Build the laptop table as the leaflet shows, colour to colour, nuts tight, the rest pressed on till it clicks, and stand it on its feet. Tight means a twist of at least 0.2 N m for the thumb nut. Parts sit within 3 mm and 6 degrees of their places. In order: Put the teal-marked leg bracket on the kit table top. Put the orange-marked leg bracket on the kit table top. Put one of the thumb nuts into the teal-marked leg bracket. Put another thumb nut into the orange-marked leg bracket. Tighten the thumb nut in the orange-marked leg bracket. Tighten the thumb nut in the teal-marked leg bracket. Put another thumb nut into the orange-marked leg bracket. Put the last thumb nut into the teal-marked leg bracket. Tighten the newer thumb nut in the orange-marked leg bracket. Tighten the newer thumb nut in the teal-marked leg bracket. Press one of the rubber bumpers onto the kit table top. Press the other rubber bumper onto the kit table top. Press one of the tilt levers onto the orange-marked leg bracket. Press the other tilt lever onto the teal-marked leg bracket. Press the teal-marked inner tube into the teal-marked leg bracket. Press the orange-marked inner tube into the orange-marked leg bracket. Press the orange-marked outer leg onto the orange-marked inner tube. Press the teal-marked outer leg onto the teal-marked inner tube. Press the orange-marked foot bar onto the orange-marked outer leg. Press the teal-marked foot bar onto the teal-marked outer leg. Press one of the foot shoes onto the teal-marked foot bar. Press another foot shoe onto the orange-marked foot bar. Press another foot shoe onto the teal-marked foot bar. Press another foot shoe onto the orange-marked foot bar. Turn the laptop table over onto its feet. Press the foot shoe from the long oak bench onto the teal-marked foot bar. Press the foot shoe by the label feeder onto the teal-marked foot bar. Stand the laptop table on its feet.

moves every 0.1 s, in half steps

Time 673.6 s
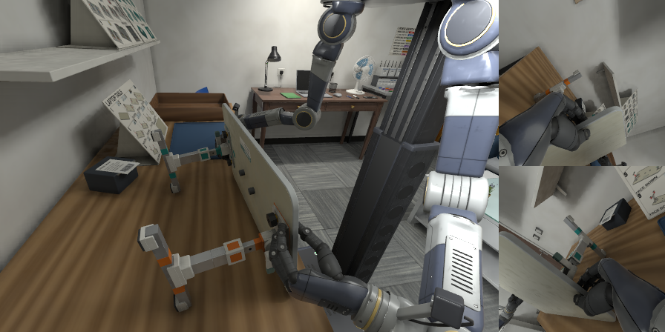C530 R488596436535509407407515466010t515535624i520559625m503560625r487560621l472556609e560568460 L522573317470480593595486527010t515466624i520441625m504441625r487440621l472442609e606566338

R502498501t503531486 Ll501502499
R502494501 L502494501i500515494r501504499e507498495
R502490501 L502490501l500502500
R502484501 L503484502l500501500
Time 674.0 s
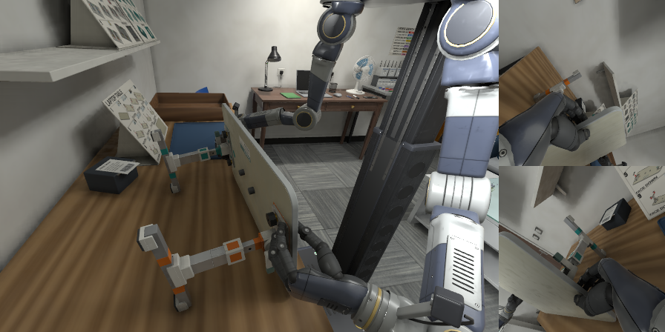C530 R488595436535509407407515466010t514535624i520560625m503560625r487560622l472556609e561568460 L521572317470480593595485527010t514466624i521441625m504441625r487440622l472441609e607566337

R502478501500500500500 L503480502t504471487l501502500
R502472501502500497500t504530486 L498474499503500495500l501503499
R500466500503500490500 L494470499504500489500t504471487e492502502
R498466499503500486500 L490470497503500486500e491500500
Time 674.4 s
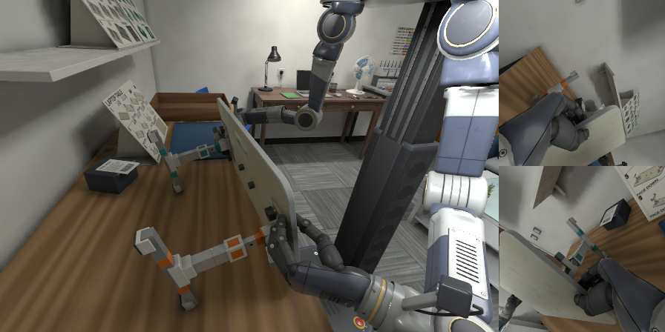C530 R487589435536510407408521467010t514535624i520560625m503560625r487559621l472556609e562568459 L520567316469480593594479527008t513465623i521444624m504440625r487441622l472442609e607566338

R498466499504500484500 L486470497506500485500t506471487i499511495m500511495r500505498l502502500
R498464499505500482500 L484468496508500482500
R498464499506500481500 L483468497507500479500t507472487
R496462500506498481500 L483466497507500479500i499511496
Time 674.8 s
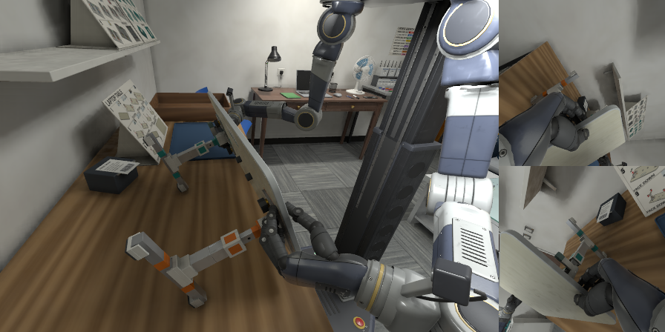C530 R486583435537509407411534468010t514535624i520560625m503560625r487559621l472556609e562568459 L516561315466480592591467526008t513465623i521444624m503440625r487441621l472442610e606566336

R496460500506498481500 L481466497507500479500
R495460497505500478500t503529487 L480470496508500477500
R495462497506500476500 L481470494509500475500
R494462499506500476500 L478472495509500475500
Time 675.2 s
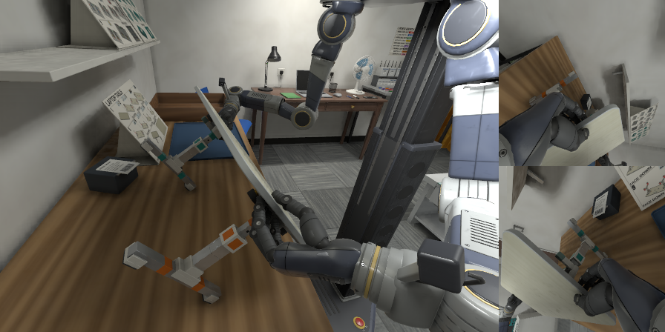C530 R485575435538507408419550470010t514535624i520561625m503560625r487559621l472556609e558568461 L511555313463481591583450524008t513465623i522443625m503440625r487441621l472443610e607563329

R492464498507500474500i500481493 L478474495507500474500
R492464498507500474500e473494519 L476476494508500473500
R492468498507500474500 L475478495510500474500
R492470498507500474500 L475482495510500474500
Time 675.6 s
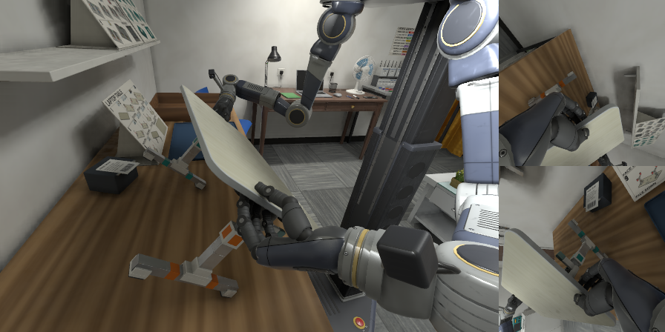C530 R482567434539505408433569475010t515536624i519561626m503560625r487559621l472556609e553566464 L504550311459484590570431519008t514464623i522443625m503440625r487441621l472443610e605559319

R490472497507500474500i501480492m501490496 L478486495508500473500e488470448
R490476497507500474500t502528487 L478490495508500473500t507473488i499512495m501512495l500502499e487468449
R490478497507498474500 L478494495510500474500
R489480496507498474500t500528487i498480492 L478496495510500474500
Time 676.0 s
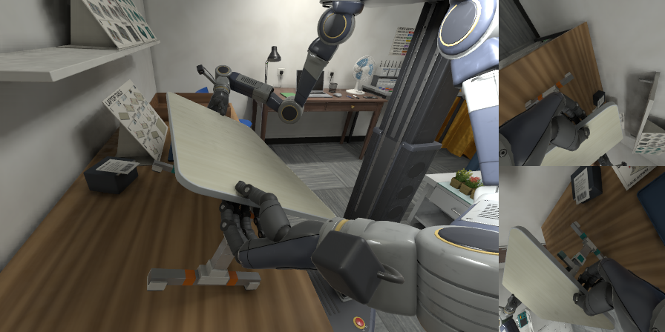C530 R479563433540502409449583479009t517536624i523562626m503560625r487558621l472556609e546564467 L498550309456487589554417514008t515464623i522442625m503440625r487442621l472445609e602553309

R489484496507500474500e467484518 L480500496508500473500
R490488497506500476500e470484525 L481504497507500474500
R489490499506500476500e472482526 L481508497509502475500
R489492499506500476500t499527488e472482526 L483512497509502475500
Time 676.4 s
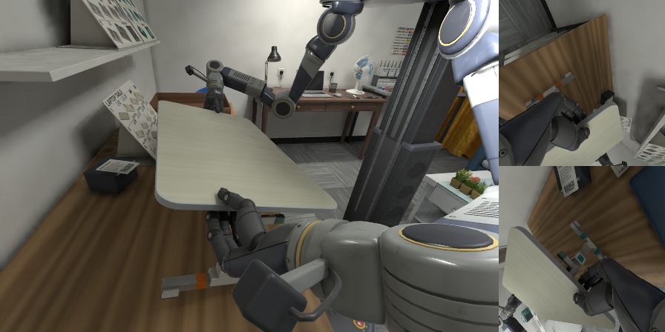C530 R476561432541500409466593485009t516536624i521562626m503560626r487558621l472556609e539560472 L493552308454490588536407508008t515464623i522442625m503440625r487442621l472444609e597547302

R492496498506500476500e473480524 L483514497508500477500
R492500498507500479500e475480525 L485514498508500477500i498514494m502513494
R492500498506500481500e476480523 L488516498508500477500
R492502498504500480500t499527488e477480521 L489518499507500479500
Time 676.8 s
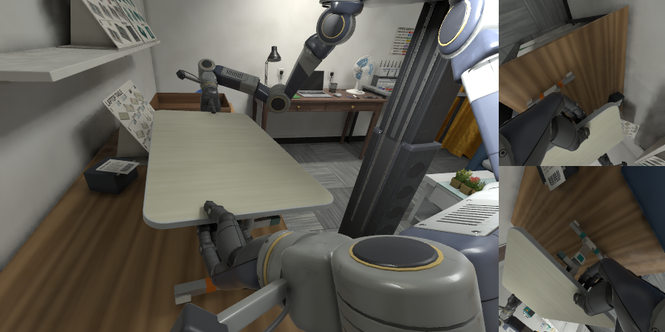C530 R474561431541498409481598490009t516536624i521562626m503560626r487558621l472556609e534556477 L489556307453493588521402504008t515464623i521443625m504440625r487441621l472444609e591542298

R492504498506500481500e477478521 L491518500506500481500
R494506499505500482500e478480515 L491518500505500482500
R496506500504500484500t499527488 L494518499505500482500
R497506498503500486500m501489495e482482508 L496516500506500485500
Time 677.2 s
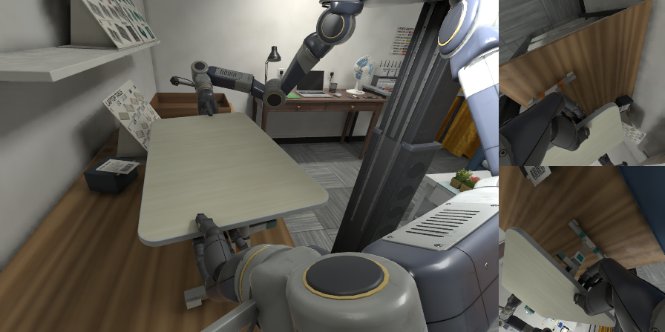C530 R471564431540496409497600495009t516536624i521562626m503560626r487559621l472556609e530553480 L486562306452496588506400499008t515464623i521443625m504440625r487441621l472444609e585539296

R498504499504500489500 L497514501505498487500
R500500500t499527488r501496499
R502498501499500497500 L503498502502500497500
Lt507474489i499512495
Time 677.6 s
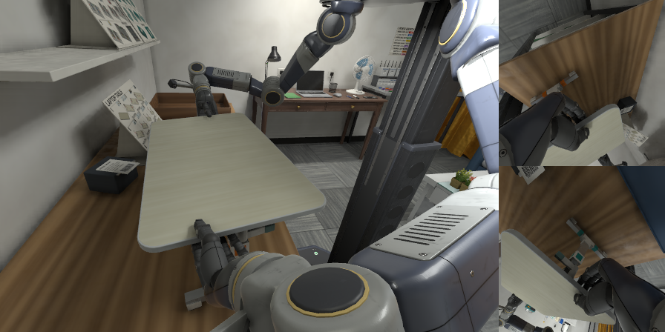C530 R470564430540496409501600496010t515536624i521561626m503560626r488559621l472556609e528551481 L486564306452497588502400498008t514464623i521443625m504439625r487440621l472443609e583538296

hold
Rr500495498
L502494501502500497500
hold
L503496502502498497500
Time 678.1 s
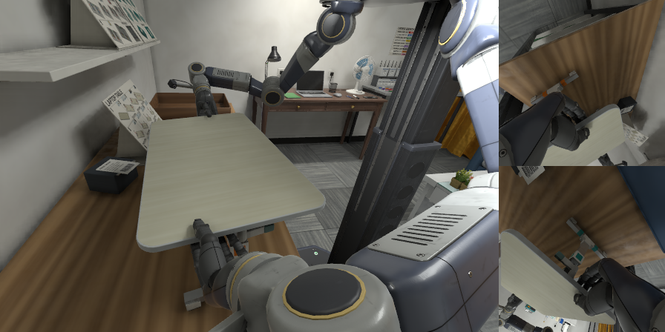C530 R470564430540496409501600496010t515536624i521561626m503560626r487559621l472556609e528551481 L486564305452497588502400497008t514464623i522443625m504439625r487440622l472442609e582538295

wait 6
Rt499527488
hold
hold
hold
Ri499480492
Rr501496498
hold
Lt508474488m500514493r501506498
Rr500497499
Rm501489495
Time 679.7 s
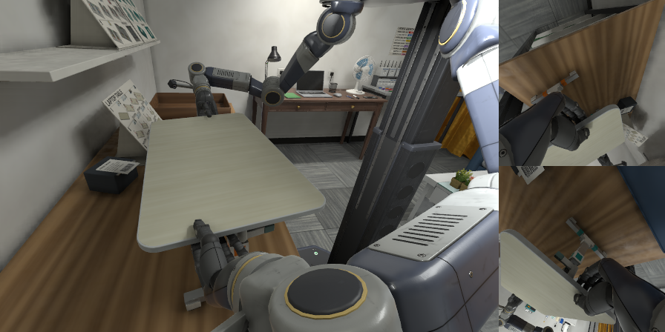C530 R470565430540496409501600496010t515536624i523561626m503560626r488560621l472556609e528551481 L486564305451497587502400497008t514464623i521443624m504440625r487440622l472442609e583538296

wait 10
Ri497480491
hold
Rm501488494
Rt500527488 L503494502
Lt509474489i499511496r501507497
hold
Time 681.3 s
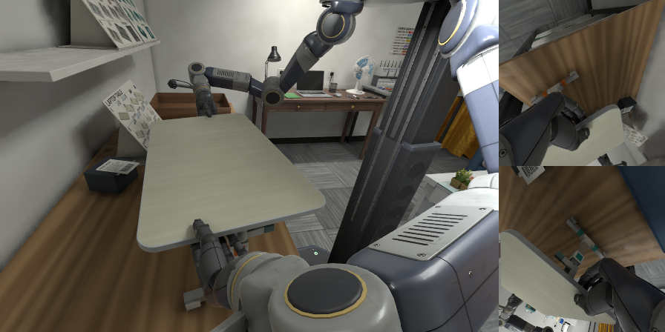C530 R470565430540496409501600496009t514536624i520561625m504560625r487560621l472556609e528551481 L486564305451497587502400497008t514464623i522443625m503440625r487440622l472442609e583538296

Ri500479492
hold
L503494502502500497500
Ri501479491
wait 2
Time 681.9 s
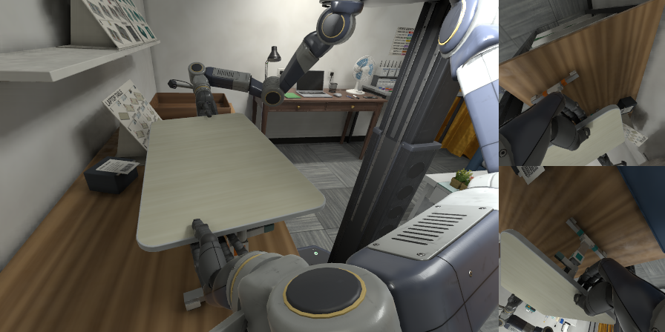C530 R470565430540496409501600496010t515536624i521561626m504560625r487560621l472556609e528551481 L486564305451497587501400497008t515464624i522443625m503440625r487440621l472442609e583538296

Ri498480491
L503496502
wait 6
Lt506474489m502515493l502503499
hold
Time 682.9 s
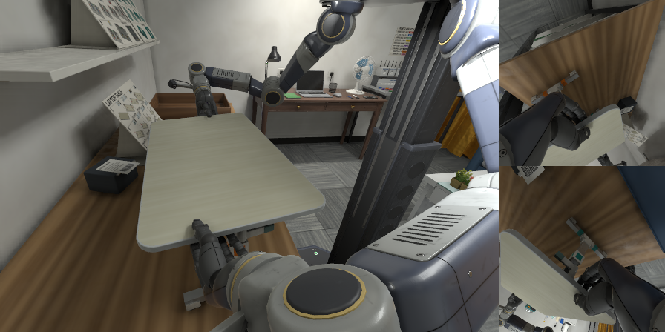C530 R470565430540496409501600496010t515536624i521561625m504560625r487560621l472556609e528551481 L486564305451497587501400497008t515464624i522443625m504440625r487440621l473442609e583538296

hold
Ll500502499
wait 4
Ri499479491
hold
hold
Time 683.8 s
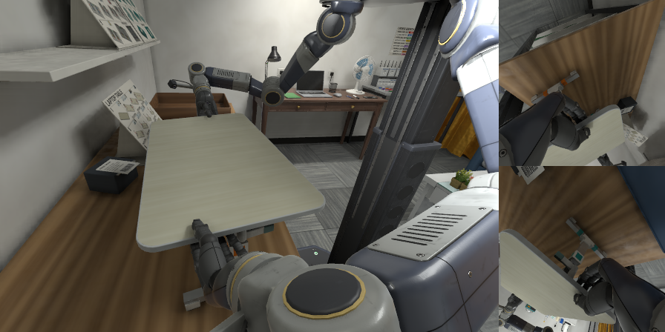C530 R470565430540496409501600496009t515536624i523561625m504560625r487560621l472556609e528551481 L486564305451497587501400497008t516464624i522443625m505440625r487440621l473442609e583538295

hold
hold
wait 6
Ri496479491
hold
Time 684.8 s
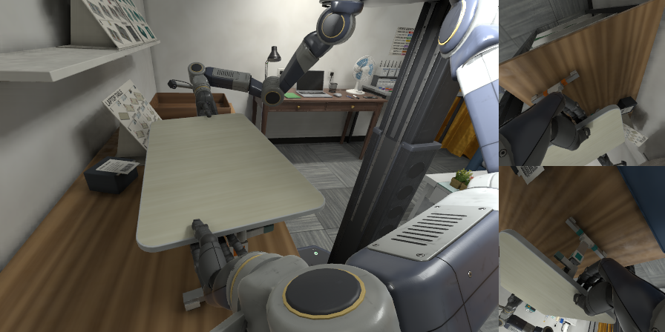C530 R470565430540496409501600496010t515536624i522561625m504560625r487560621l472556609e528551481 L486564305451497587501400497008t516464624i522443625m505440625r487440621l473442609e583538295

Rt499527489
Rt500526489r501497499
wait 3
Li498510496m499515492l501502500
hold
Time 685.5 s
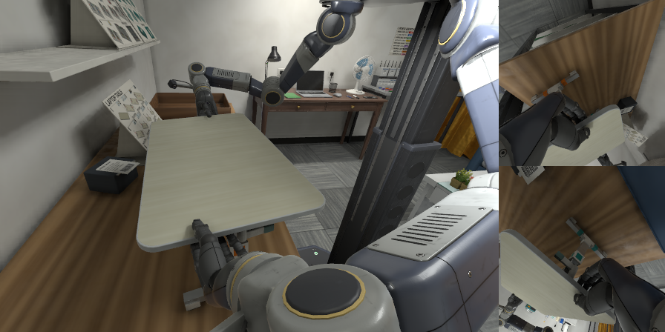C530 R470565430540496409501600496010t515536624i521561625m504560625r488560621l472556609e528551481 L486564305451497587501400497008t515464624i521443625m503440625r487440621l473442609e583538295

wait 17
Rr500498499 Lr501508496l500502499
hold
hold
hold
Rr500498500 Li499509497m503516492r501507497
hold
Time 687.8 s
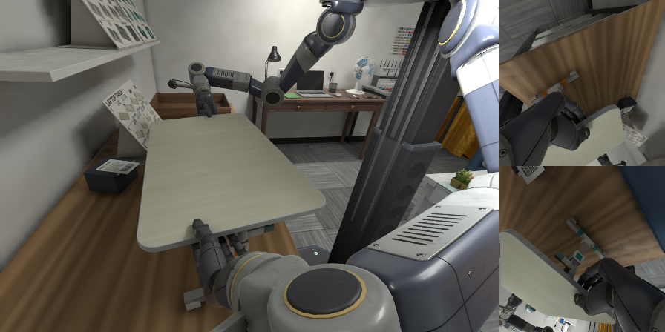C530 R470565430540496409501600496010t515536624i521561625m504560625r488560621l472556609e528551481 L486564305451497587501400497008t515464624i521443625m504440625r487440621l472442609e583538296

hold
Rr500497499
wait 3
Rr501497499
hold
R506496501 L505496503
R511496501501502503500e506500510 L510496503500500500500
R514496503500502504500e510502515 L514496503501500503500
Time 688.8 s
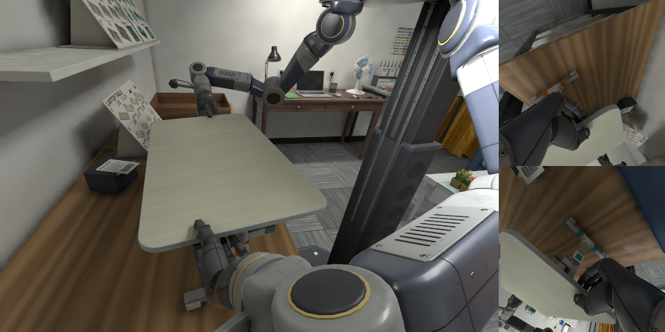C530 R471565430540497408500600496010t515536624i521561625m504560625r488560621l472556609e529551482 L486565305451497587502400497008t515464624i521443625m505439625r487440621l472442609e583538296

R514496503499500506500e508502511 L514496503501500503500
R512496502e506500510 L511498504501500503500
R511498501498500503500e506498510 L510502503501500503500t505475489i499510496
R509502500498500503500e505498507 L510502503
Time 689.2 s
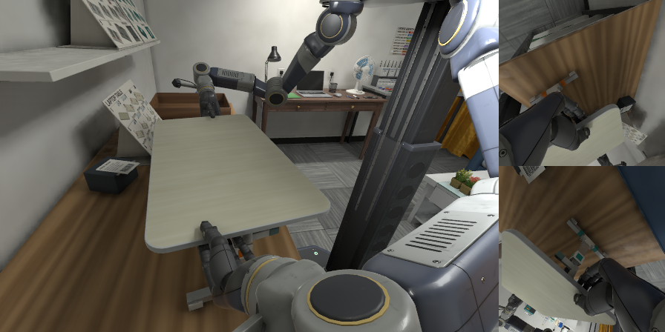C530 R473565431540497408497600496010t515536624i521561625m504560625r488560621l472556609e532552485 L488565306451495587506400498008t515464624i521443625m505440625r487440621l472442609e586540297

R508504502e502498508 L508502502500502500500
R508502502499500502500e501498507 L505502503
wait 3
Rm501488494
L505496503
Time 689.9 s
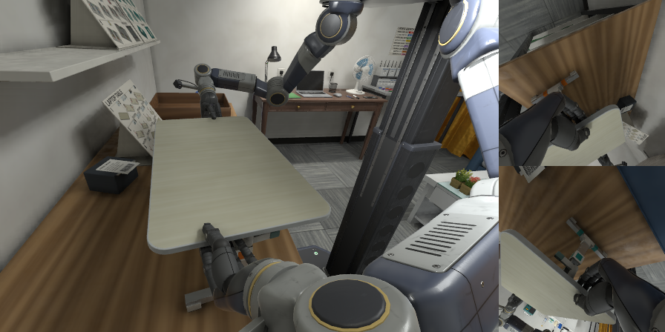C530 R474566431540497408496600495010t515536624i521561625m504560625r488560621l472556609e533552486 L489566306452495588506400498008t515464624i521443625m505440625r487440621l472442609e586541297

Rt500515495i499488496m500493497r500499500 L505498503499500502500t503486495i500505498m500509496r501504499l501501500
Rt500501500i500499500m500499500r500499500 Lt500499500i500501500m500501500r500501500l500501500
Rt500499500i500501500m500501500r500501500l500502500 L503498502501500498500t500501500i500499500m500499500r500498500l500498500
Rt500498500i500502500m500502500r500503500l500503500 Lt500502500i499497500m500497500r500497500
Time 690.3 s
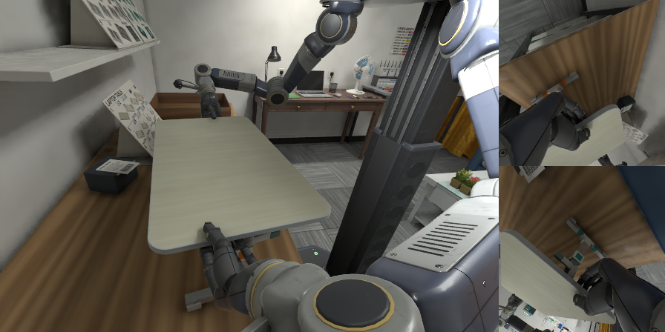C530 R474566431540497408496600495012t515534625i521562626m504561626r488560621l472556609e533552486 L489566306452495588508400498010t515466624i521442625m504439625r487440621l472442609e587541297

Rt500497499i500503499m500503499r500504500l500504500 Lt500503500i499496500m500497500r500496500l500498500
Rt500492500i500506500m500506500r500507500l500510500 Lt500507500i500492500m500493500r500493500l500490500
Rt500491500i500508499m500509499r500507500 Lt500508500i500489500m500493500l499489500
Ri500504500m500505500l500509500 Li500491500m500496500r500496500l500491500
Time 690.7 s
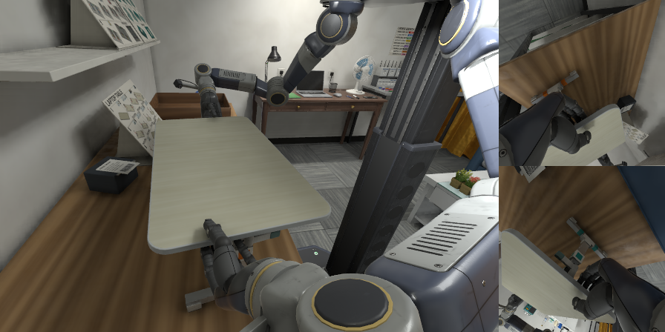C530 R474566431540497408496600495023t515529624i521567626m504567625r488567621l472564609e533552486 L489566306452495588507400498022t515471624i521436625m504433625r487433621l472434609e586541297

Rt500497500m500501500l500506500 Li500496500
Ri500499500 Li500500501
R496500511i500499500 L507498492i500501500
R489500533e486478524 L518500471i500501500
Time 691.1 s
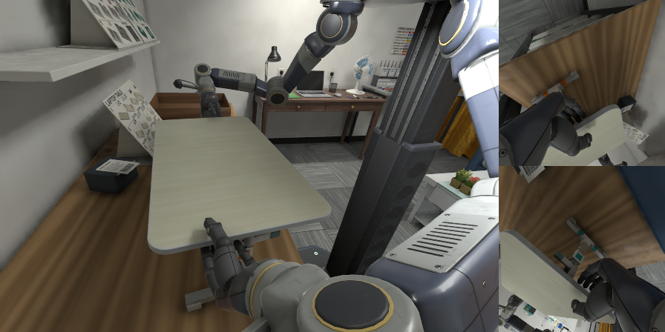C530 R474566431540497408496600495030t515524624i521570625m504570625r488570621l472571609e532551486 L489566306452495588507400498030t514475624i521430626m504430625r487431621l472429609e586541297

R482494549e482468533 L528496454
R478486556e477462533 L531486448
R478476556e474456534 L532476447
R479464559e475450537 L532464447
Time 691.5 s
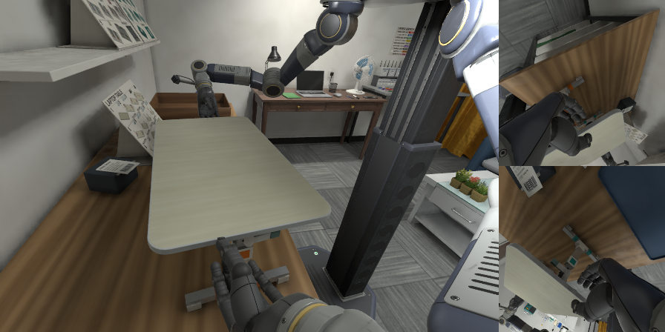C530 R468563443540497408496600495030t515524624i521569625m504570625r488570621l472571609e528543494 L496564294452495587506400498030t514475624i521430625m504430625r487431621l472428609e588537294

R479456559e473446533 L532456447
R476454560e472442530 L533452445
R481462547e476448523 L527462455
R492480523 L513480480
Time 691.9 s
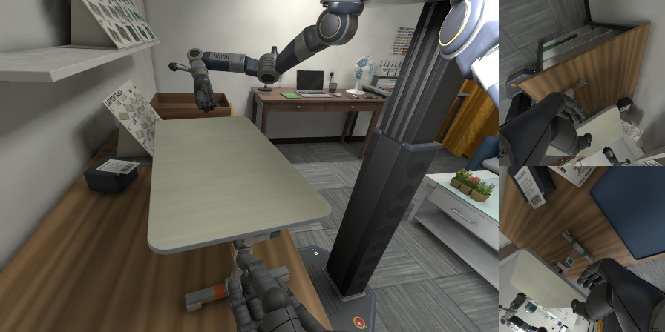C530 R463554455540497408496600495030t515524624i521569625m504570625r488570621l472571609e523531501 L502555282452495587506400498030t514475624i521431625m504430625r487431621l472428609e588530289

hold
hold
hold
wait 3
R502500501
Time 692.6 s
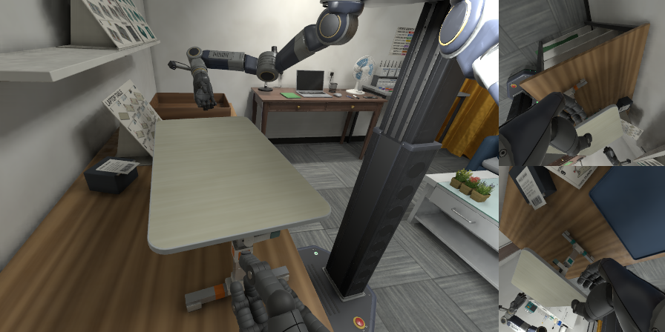C530 R463554456540497408496600495030t515524624i521569625m504570625r488570621l472571609e523531501 L502554282452495588507400498030t514475624i521431625m504430625r487431621l472428609e588530289

hold
hold
hold
hold
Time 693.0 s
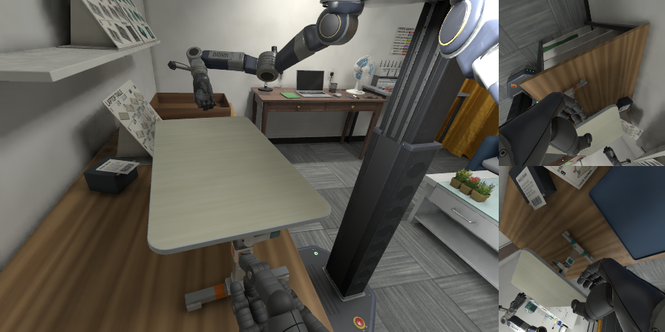C530 R463554456540497408496600495030t515524624i521569625m504570625r488570621l472571609e522531501 L502554282452495588507400498030t514475624i521431625m504430625r487431621l472428609e588530289

hold
hold
hold
hold
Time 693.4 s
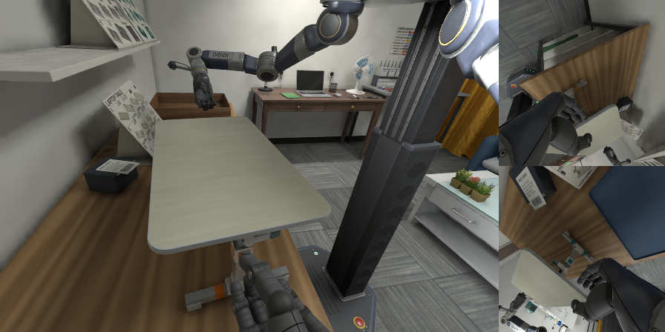C530 R463554456540497408496600495030t515524624i521569625m504570625r488570621l472571609e522531501 L502554282452495588507400498030t514475624i521431625m504430625r487431621l472428609e588530289

done
